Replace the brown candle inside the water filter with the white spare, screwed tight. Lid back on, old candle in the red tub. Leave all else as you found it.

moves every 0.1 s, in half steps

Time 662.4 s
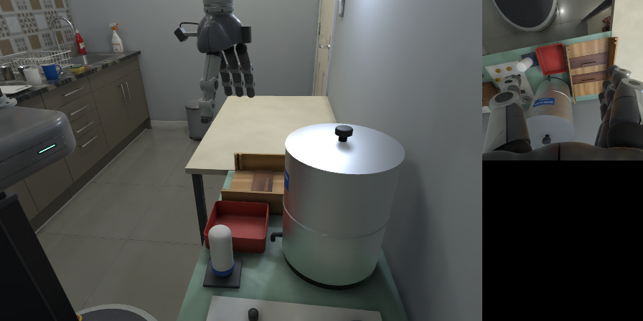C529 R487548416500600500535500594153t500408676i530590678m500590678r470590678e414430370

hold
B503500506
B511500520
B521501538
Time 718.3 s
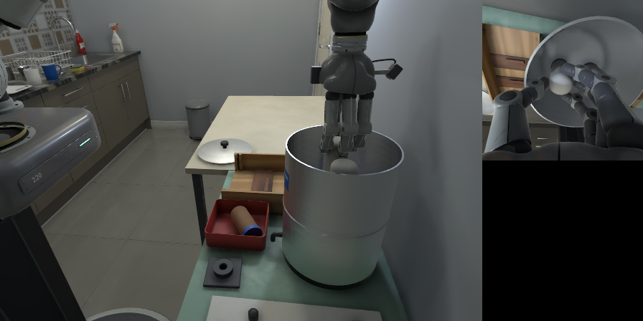C529 R546565393499600494487494401045t500464676i530507677m500532678r470509678e459453388

R504504501497616501500m500497500
R504504501496618501500t500503499i500501501m500495500
R503502499497618503500m500495500r500499500
R503502499497616501500i500501500m500494499
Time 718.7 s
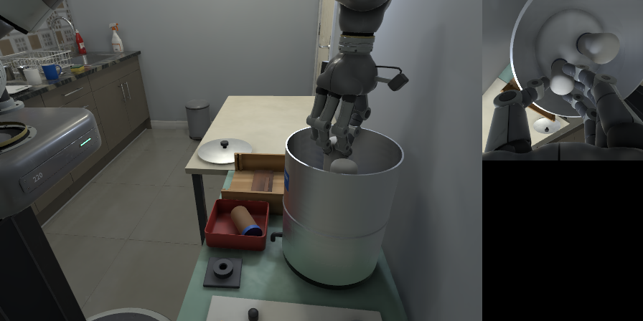C529 R546565394494600497415493448044t500465675i530508678m500531679r470511678e460457395

R501504498497610501500t500503499m500493499r500497499
R501504498499606502500t500503499m500492499
R501502498500588500500m500491499r500496499
R501502498500564500500t500501499i500503500m500493498r500499499
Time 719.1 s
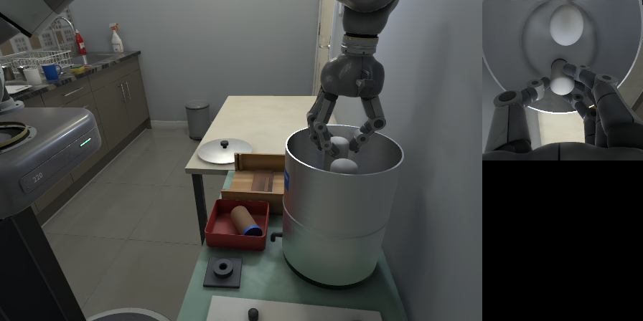C529 R546565394493600502402493517043t500465675i530509677m500531679r470510678e460461400

R501502498500536500500t500490500i500516500m500502498r500513499
R501500496t500488500i500528500m500504498r500526499
R501500498500502500500t500489501i500528500m500504499r500525499
Rt500497501i500517501m500503500r500518500
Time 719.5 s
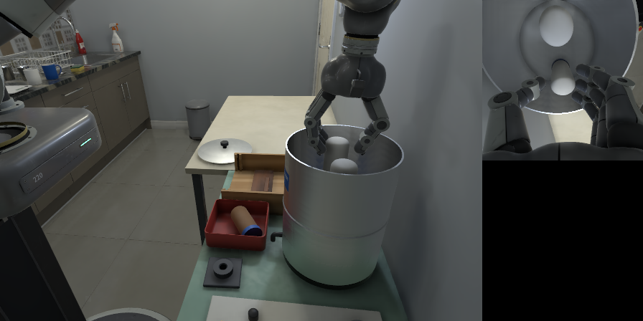C529 R546565393493600503404493528058t500454675i530535677m500535677r470533677e459461401

Rt500502501i500505501m500503501r500507501
Rt500506500m500501500
Rt500506500
R498490499500494500500t500505500i500499500
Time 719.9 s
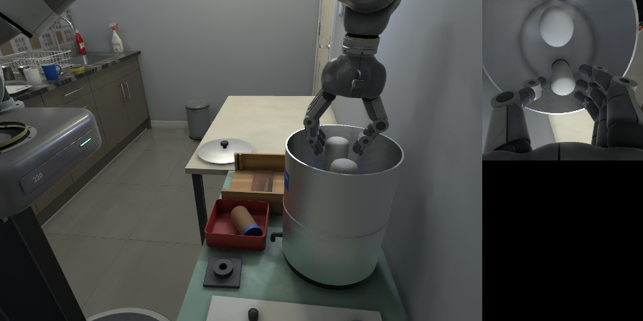C529 R546565393493600503404492527054t500459676i530537678m500536678r470536678e460461401

R500472500498480499500
R500460500498462499500
R500464500500442500500m500500501r500499500
R500478500500422500500
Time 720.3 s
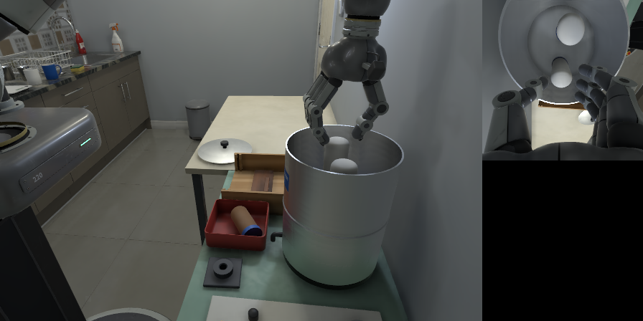C529 R546558394493600500401493492052t500461676i530537678m500536678r470537678e458458398

R502490501500402500500
R500494500500390500500
R500496500500386500500
R499496502500386500500
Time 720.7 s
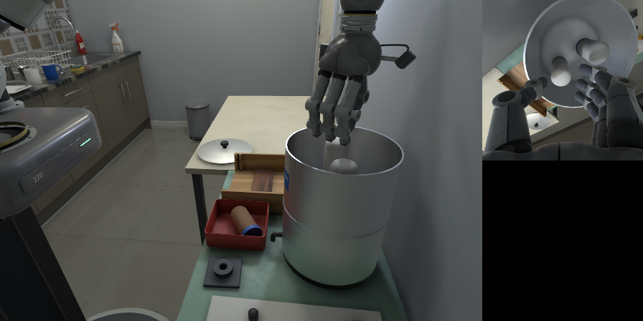C529 R547557393496600494439493421052t500461676i530537678m500536678r470536678e457454393

R497498501500386500500
R497498501500386500500
R498498499500386500500
R499500497500388500500
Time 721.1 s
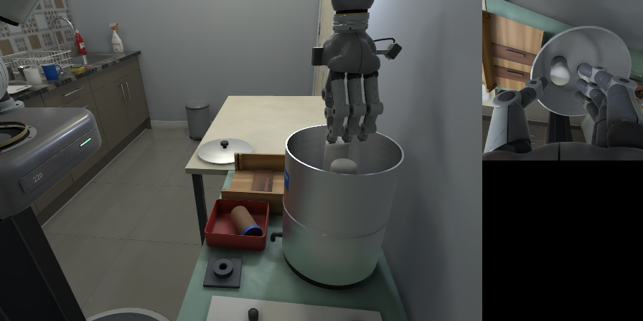C529 R546557394501600493522493403052t500461676i530537678m500536678r470536678e456450387

R500498500502390501500
R500498500502392501500
R498498499500394500500
R498500499500396500500
